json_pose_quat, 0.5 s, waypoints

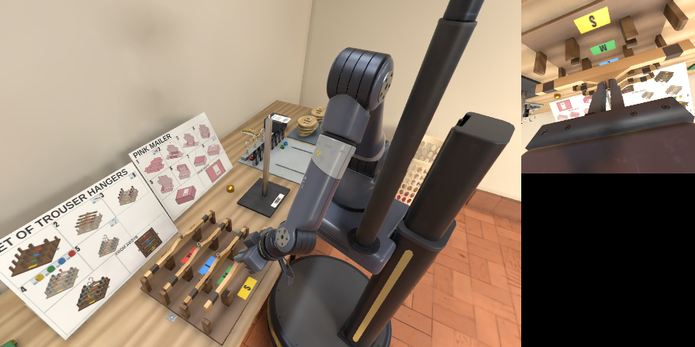R 157 424 157, 62 17 -77, -26 97 0, 11. Base. Camera -172 708 776, 55 -58 -60, -71 -71 4
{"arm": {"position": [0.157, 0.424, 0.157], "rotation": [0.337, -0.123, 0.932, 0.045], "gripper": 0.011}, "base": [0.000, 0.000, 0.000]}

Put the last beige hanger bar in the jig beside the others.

{"arm": {"position": [0.157, 0.426, 0.141], "rotation": [0.338, -0.126, 0.931, 0.049], "gripper": 0.000}}
